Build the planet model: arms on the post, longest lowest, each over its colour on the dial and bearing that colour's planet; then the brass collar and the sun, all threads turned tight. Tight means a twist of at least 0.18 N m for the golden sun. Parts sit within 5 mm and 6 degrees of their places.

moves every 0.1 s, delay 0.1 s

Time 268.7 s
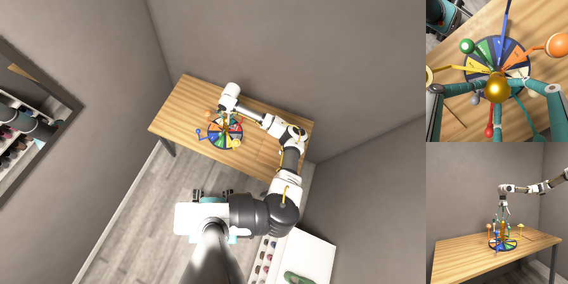C569 R523762391500600500505500600044t500472699i526513699m476515699e589689327

R498499499500512500500i471490491
R499499499500512500500
R499499499500512500500
R499499499500512500500
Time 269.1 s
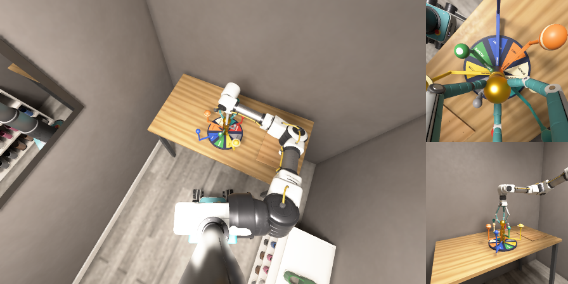C569 R522762391500600500518500598044t500472699i526513699m476515699e589689327

R499499499500499500500i471491491m522479490
hold
hold
hold
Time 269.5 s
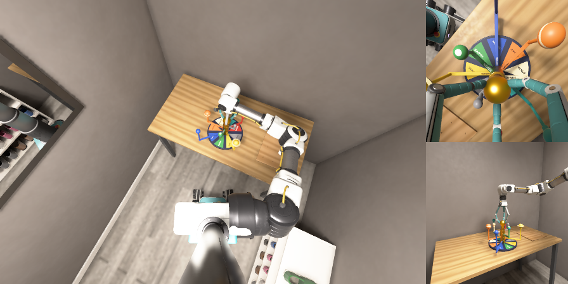C569 R522762391500600500517500599044t500472699i525514699m475514699e589689327

hold
R499499499500511500500
R499499499500520500500
R499499499500519500500
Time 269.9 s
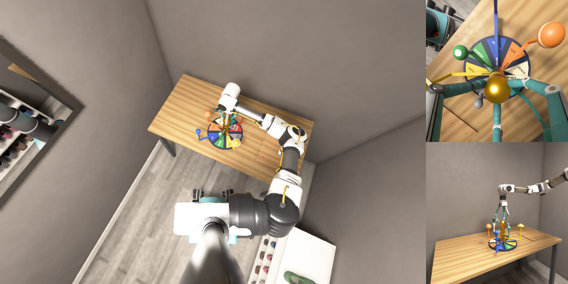C569 R523762391500600500525500597044t500472699i525514699m476514699e589690327

R499499499500512500500
hold
Rt500519495i470491490m522479490
hold
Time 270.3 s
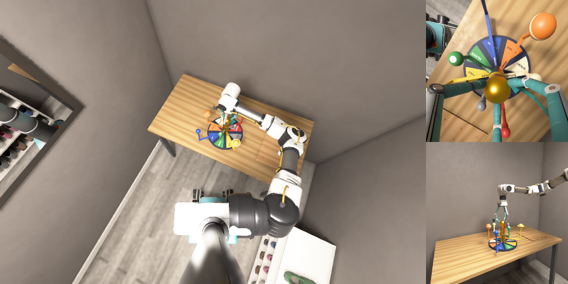C569 R523762391499600500534500594044t500472699i526513699m476515699e589690326

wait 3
Ri470492490m521478490
hold
hold
R499499499500497500500
R499499499500494500500t500515497i478493494m517484494
R499498499500494500500t500505499i492498498m506494498
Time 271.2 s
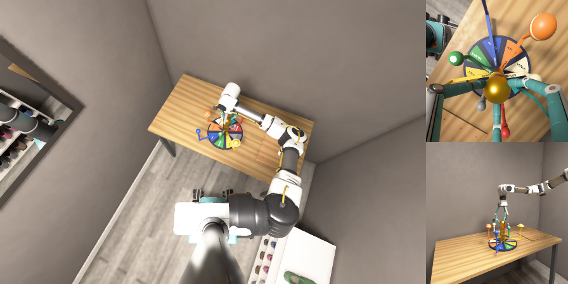C569 R522762391499600500531500595044t500472699i525514699m475514699e589690326

R500497499t500499500i501500500m500501500
R500495499t500499500i502500500m500501500
R499493499t500499500i502500500m499501500
R499485499t500498500i501501500m498501500
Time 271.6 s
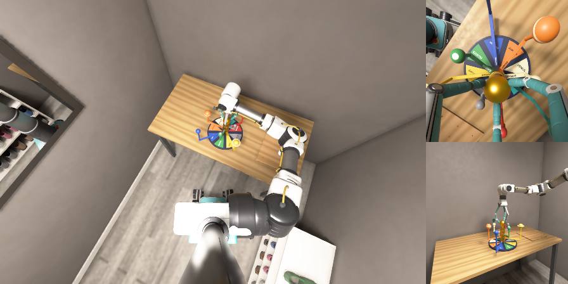C569 R523762391499600500528500596048t500470699i528515699m474515699e589690326

R499475499t500494500i504503500m495503500
R499463499500502499500t500493500i505504500m494503500e504483505
R499456499500505500500m495503500e504480506
R498461498500506500500
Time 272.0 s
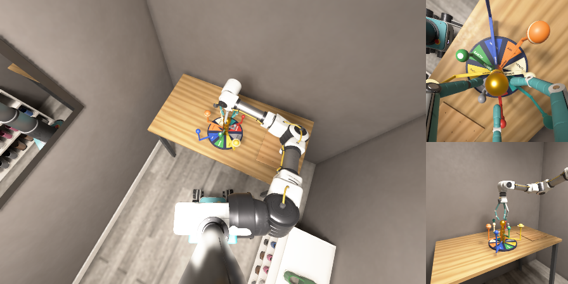C569 R523752391500600500530500595061t500463699i532518699m468518699e590685328

R499472499500506500500
R499484499
hold
hold
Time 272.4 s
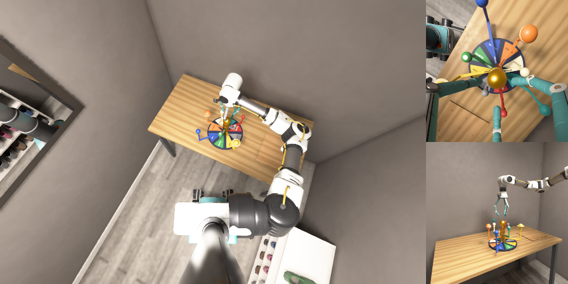C569 R523745391499600500535500594063t500462699i533519699m467519699e591683329

hold
hold
hold
hold
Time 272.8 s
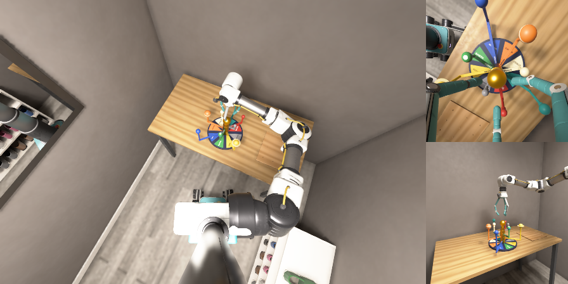C569 R523745391499600500535500594063t500462699i533519699m467519699e590683329

hold
hold
hold
hold
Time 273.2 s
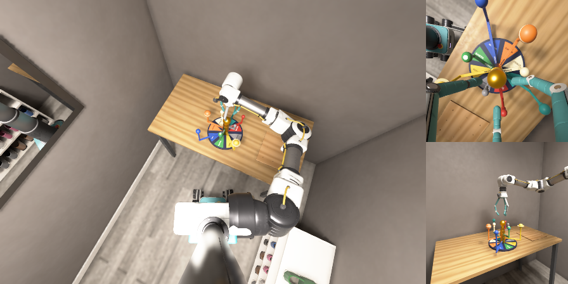C569 R523745391499600500535500594063t500462699i533519699m467519699e590683329

done
